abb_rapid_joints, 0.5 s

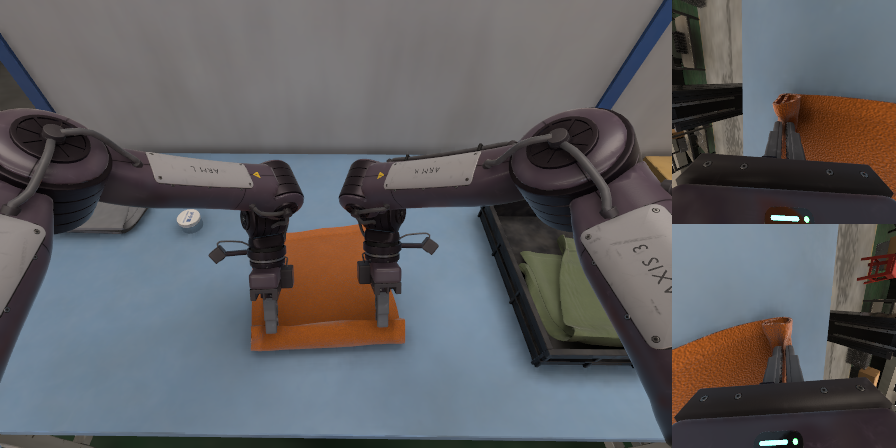R joints 94 3 -133 66 -74 52 51, 414 -87 49, -61 -2 -80, -79 -5 61, 5. L joints 94 12 -130 73 -73 48 56, 402 121 48, -61 -3 -79, 79 3 -61, 5. Torso joints 759. Base. Head 0 49. Camera 135 0 647, 66 0 -76, 0 -100 0
T_ROB_R: MoveAbsJ [93.8,2.8,-133.0,66.2,-73.9,51.9,51.4], vmax, fine, tool0;
T_ROB_R: g_MoveTo 5.1;
T_ROB_L: MoveAbsJ [94.0,12.1,-130.5,73.2,-73.1,47.9,55.8], vmax, fine, tool0;
T_ROB_L: g_MoveTo 5.4;
Set_torso [758.6];
Set_base [0.0,0.0,0.0];
Set_head [0.0,48.8];

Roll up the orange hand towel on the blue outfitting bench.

T_ROB_R: MoveAbsJ [92.3,0.5,-134.8,61.2,-72.6,52.0,50.1], vmax, fine, tool0;
T_ROB_R: g_MoveTo 6.9;
T_ROB_L: MoveAbsJ [93.0,10.3,-131.5,69.1,-72.0,46.9,54.9], vmax, fine, tool0;
T_ROB_L: g_MoveTo 7.0;
Set_base [0.1,0.1,0.0];
